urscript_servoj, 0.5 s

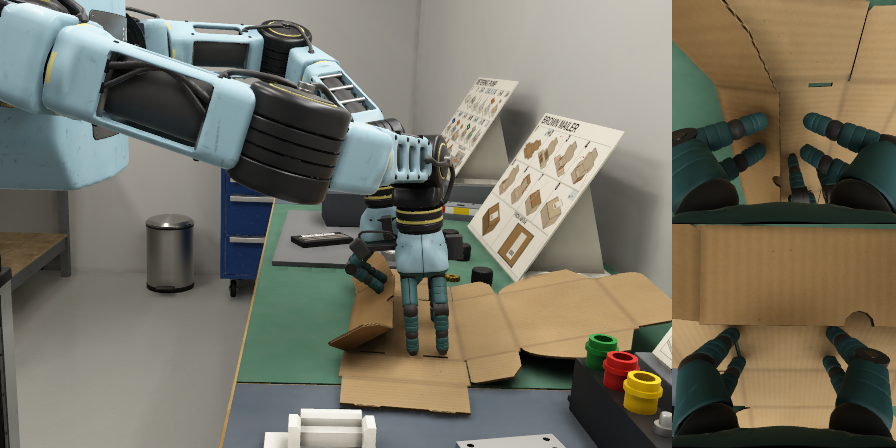R joints 74 18 -90 79 70 -80 -19, 519 -46 19, 11 -1 -99, 14 99 0, 90, tips 18 -54 131, 19 52 132, -19 54 132, -19 -54 132. L joints 94 26 -115 94 -99 61 62, 504 82 27, 19 -3 -98, 97 -17 19, 30, tips 19 24 109, 19 -22 109, -19 -26 110, -19 24 109. Torso joints 732. Base. Camera 313 -927 357, 9 97 -22, 100 -8 4
servoj([1.2900, 0.3160, -1.5668, 1.3786, 1.2157, -1.3982, -0.3311]) # right
rq_move(49) # right
set_thumb([0.018, -0.054, 0.131]) # right
set_index([0.019, 0.052, 0.132]) # right
set_middle([-0.019, 0.054, 0.132]) # right
set_ring([-0.019, -0.054, 0.132]) # right
servoj([1.6392, 0.4570, -2.0123, 1.6449, -1.7235, 1.0573, 1.0782]) # left
rq_move(187) # left
set_thumb([0.019, 0.024, 0.109]) # left
set_index([0.019, -0.022, 0.109]) # left
set_middle([-0.019, -0.026, 0.110]) # left
set_ring([-0.019, 0.024, 0.109]) # left
set_torso([0.732])
set_base([0.000, 0.000, 0.0000])

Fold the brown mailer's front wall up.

servoj([1.2802, 0.2955, -1.5803, 1.3481, 1.2015, -1.3927, -0.3331]) # right
rq_move(38) # right
set_index([0.019, 0.057, 0.131]) # right
servoj([1.6847, 0.5129, -2.0310, 1.8165, -1.8279, 1.0602, 1.2321]) # left
rq_move(168) # left
set_index([0.019, -0.030, 0.115]) # left
set_middle([-0.019, -0.030, 0.113]) # left
set_torso([0.731])
set_base([0.000, 0.000, -0.0004])
